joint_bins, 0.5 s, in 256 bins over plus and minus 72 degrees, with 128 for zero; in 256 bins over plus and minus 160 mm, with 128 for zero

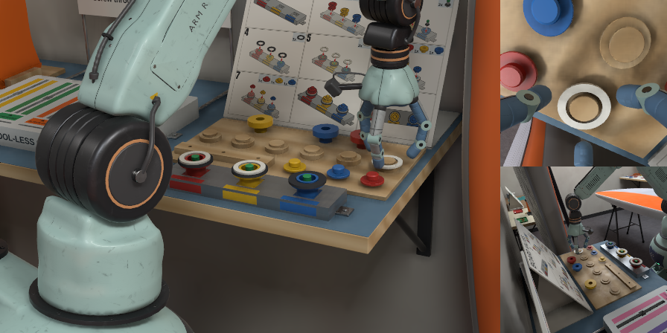R joints 2 27 93 0 50 -17, 509 -15 889, 0 0 -100, 96 26 0, 63, tips 0 -39 147, 35 20 146, -34 20 147. Torso joints 212. Camera -546 -739 1431, 65 64 -41, 69 -72 -4

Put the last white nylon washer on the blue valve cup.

128 130 129 128 126 128 82 128 135 128 123 125 128 134 124 128 128
